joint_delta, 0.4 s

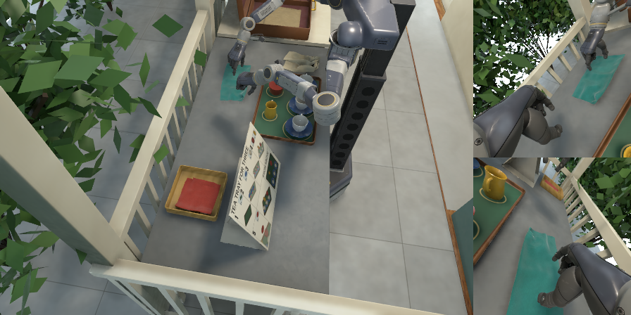R joints 35 75 -109 71 113 -36 -51, 543 -79 70, 2 4 -100, 35 94 4, 49, tips 15 3 124, 15 91 126, 7 44 74, -10 40 66, -21 39 59. L joints 76 85 -105 117 58 -36 29, 463 210 197, 14 -7 -99, -88 44 -16, 19, tips 15 -23 124, 15 -71 126, 6 -44 74, -10 -40 66, -21 -39 59. Torso joints 635. Base. Camera 318 1334 1270, 9 -56 -82, -99 -16 0

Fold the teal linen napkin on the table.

R409454581347543351295507t500495500i500504500m500499499r500500499l500500500 L519577507474702548332499t500500500i500500500m500501499r500500499l500500500
